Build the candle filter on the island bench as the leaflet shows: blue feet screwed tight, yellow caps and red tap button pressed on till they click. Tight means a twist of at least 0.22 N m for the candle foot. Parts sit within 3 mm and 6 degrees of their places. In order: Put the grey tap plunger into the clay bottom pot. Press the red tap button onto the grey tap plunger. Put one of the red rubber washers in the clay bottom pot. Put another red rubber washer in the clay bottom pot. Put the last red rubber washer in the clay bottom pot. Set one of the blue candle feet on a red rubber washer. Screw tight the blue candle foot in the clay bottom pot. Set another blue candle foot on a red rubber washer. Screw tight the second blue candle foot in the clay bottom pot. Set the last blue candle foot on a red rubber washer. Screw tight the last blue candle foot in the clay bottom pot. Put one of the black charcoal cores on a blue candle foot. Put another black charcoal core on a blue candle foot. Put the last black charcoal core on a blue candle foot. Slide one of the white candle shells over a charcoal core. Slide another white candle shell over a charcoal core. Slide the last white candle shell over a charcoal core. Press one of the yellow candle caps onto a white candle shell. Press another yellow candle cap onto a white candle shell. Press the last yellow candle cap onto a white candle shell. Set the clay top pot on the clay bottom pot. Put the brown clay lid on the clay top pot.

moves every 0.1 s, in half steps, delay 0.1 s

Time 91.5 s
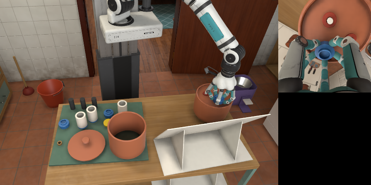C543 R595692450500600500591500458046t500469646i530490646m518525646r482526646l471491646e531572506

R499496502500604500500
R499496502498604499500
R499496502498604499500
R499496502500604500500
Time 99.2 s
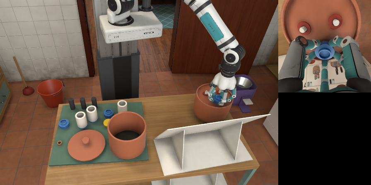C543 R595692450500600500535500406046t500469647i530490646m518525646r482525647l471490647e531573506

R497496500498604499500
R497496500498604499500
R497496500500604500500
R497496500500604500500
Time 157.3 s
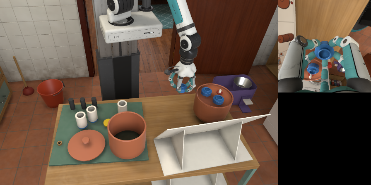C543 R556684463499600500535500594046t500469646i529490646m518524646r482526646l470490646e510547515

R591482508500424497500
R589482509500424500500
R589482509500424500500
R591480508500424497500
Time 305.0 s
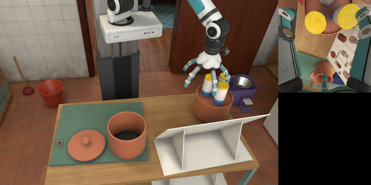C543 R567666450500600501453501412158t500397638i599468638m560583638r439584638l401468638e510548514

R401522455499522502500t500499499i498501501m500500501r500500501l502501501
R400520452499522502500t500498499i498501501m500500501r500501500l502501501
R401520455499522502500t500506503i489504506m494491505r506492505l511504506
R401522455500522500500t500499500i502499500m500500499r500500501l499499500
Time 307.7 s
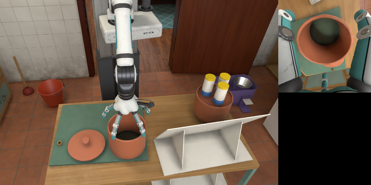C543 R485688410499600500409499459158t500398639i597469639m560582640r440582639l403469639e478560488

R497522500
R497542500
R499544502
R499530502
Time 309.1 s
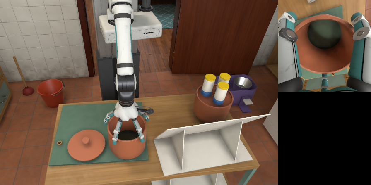C543 R484697410499600500409500459158t500403643i590471644m555576644r443579642l407470642e478565484

Rt500504502i494502502m497495502r503496503l505502503
Rt500503502i499500500m500499500r504495503l505501503
Rt500498499i499501501m499498501r501499501l501500501
Rt500513504i477508507m485480507r514481507l522507507
Rt500529506i452516507m470459507r527462507l545515507
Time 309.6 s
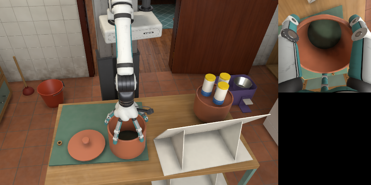C543 R484697410499600500409499459158t500408645i586472646m553573646r447574646l412471645e478565484

Rt500542506i436521501m460445500r539446501l563520502
R499500504500500497500m460446500
hold
hold
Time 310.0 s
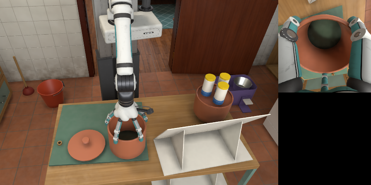C543 R484697410500600500409500458158t500409645i585472646m552571647r448572646l414472646e478565484

hold
R500494503
R500482503
R499468502
R497452500
R499450502
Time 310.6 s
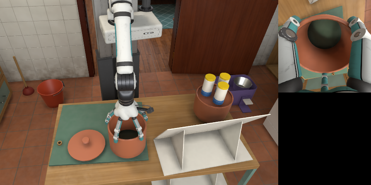C543 R484694410500600500409500459158t500409645i585472646m552571647r448572646l414472646e478562486

hold
hold
hold
hold
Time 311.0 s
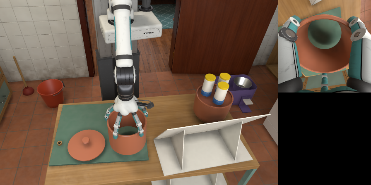C543 R485689410500600500409501459158t500409645i585472646m552571647r448572646l414472646e478560488

R513464513
R529436528
R551424545
R565428556
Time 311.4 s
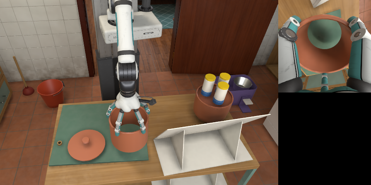C543 R490680415500600500409500459158t500409645i585472646m552571647r447572646l414472646e480553494

R573430560
R571430559
R570430560
R570428560
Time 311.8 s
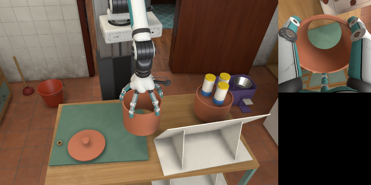C543 R506666427500600499409500459158t500409645i585472646m552571647r447572646l414472646e485543508

R571430559m462447500r538449501
R572432557
R578434554
R580436550502502501500
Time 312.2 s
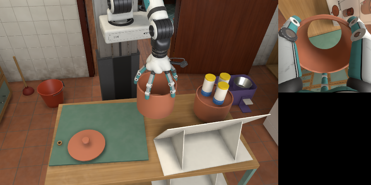C543 R523653439500600499409500459158t500409645i585472646m552571647r447572646l414472646e488537520

R582438547
R586440543501500498500
R590442541
R593446537
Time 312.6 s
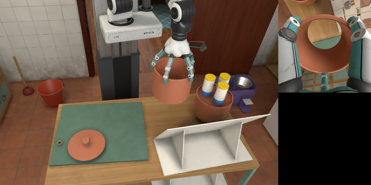C543 R542641449499600500409499459158t500409645i585472646m552571647r447572646l414472646e492535526

R595450532
R597452528
R600454525
R601456524501502498500
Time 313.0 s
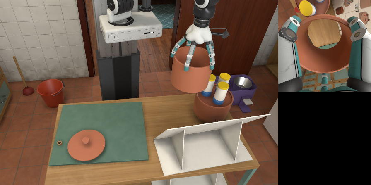C543 R561633454499600500409499459158t500409645i585472646m552571647r447572646l414472646e499537527

R599456522
R599460522
R595480522
R586506520
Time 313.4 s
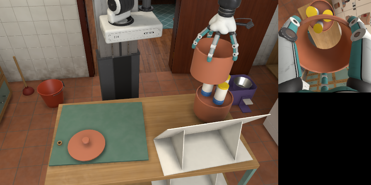C543 R583626458499600501408500460158t500409645i585472646m552571647r447572646l414472646e510542524

R556536513
R522554507
R500560503
R496554502
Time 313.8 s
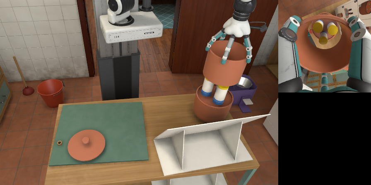C543 R594636461499600501408500460158t500409645i585472646m552571647r447572646l414472646e516547521

R496552502
R498554503
R496554502t500541505i437519500m463447500r539450500l561520501
R496554502
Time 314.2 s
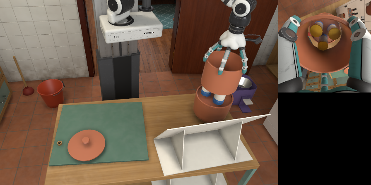C543 R594649461500600501408500460158t500409645i585472646m552571647r447572646l414472646e519550519

R496552502
R496544502
R496522502
R496502502
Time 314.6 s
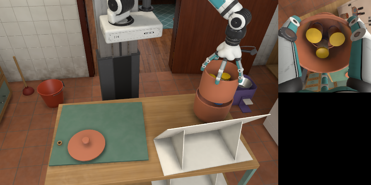C543 R594661461500600501408500460158t500409645i585472646m553571647r448572646l414472646e522553517

hold
hold
Ri438520501r537450501
hold
hold
R496492502
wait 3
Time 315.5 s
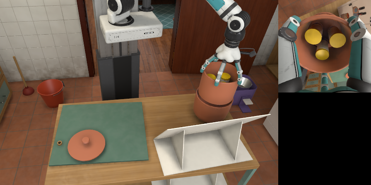C543 R594661461500600501408500460158t500409645i585472646m553571647r448572646l414472646e521553517

R496498502
R496506502
R496512502
R498512503
R498510503
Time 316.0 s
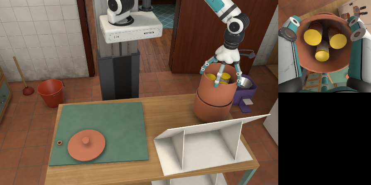C543 R594664461500600501408500460158t500409645i585472646m553571647r448572646l414472646e522554517

R496508502500500500500
R497504500
hold
hold
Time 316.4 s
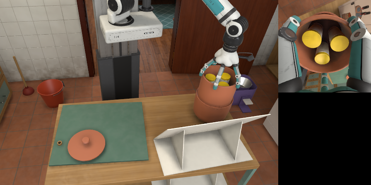C543 R594667461500600501408500460158t500409645i585472646m552571647r448572646l414472646e523555516

R497502500t500521505i468511506m481473506r519475506l531509506
Rt500499500i500500501m500500501r500500501l500500501
hold
Ri500500501m500500501r501500501l500500501
Rt500500501i499500500m500499500r501499501
Ri499500500m500499500l502500501
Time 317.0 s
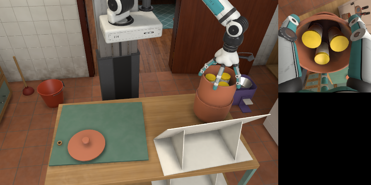C543 R594667461500600500408500460158t500406645i588471646m554574646r445575645l410471645e523555516

Rt500496498i503499497m502502497r499502498l499500498
Rt500494496i507498495m505506495r497505496l496499496
Rt500491493i511497492m507510492r495509492l492498493
Rt500495497i507499496m504507496r496506495
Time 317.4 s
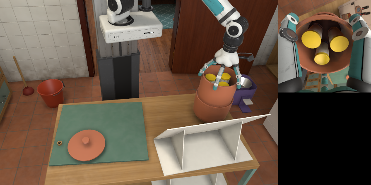C543 R594667460500600501408500460158t500400641i593469641m558579642r443579642l407470641e523556516

Rt500499499i503500499m501503498r498503498l497499498
Rl500500501
R498496503
R498494503
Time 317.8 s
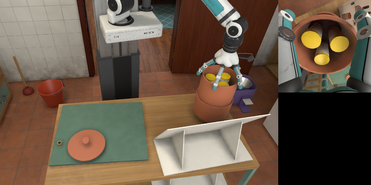C543 R594667461500600501408500460158t500399640i597469640m559582640r440582640l403469639e523555516

R496492502r500499500
R496490502
R493474499
R485450496
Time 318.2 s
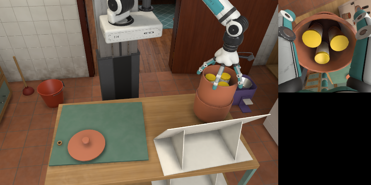C543 R593663460500600501408500460158t500399640i596469640m559582640r441581640l404469640e522554517

R462442490
R432458480
R417478473
R423490475497500500500
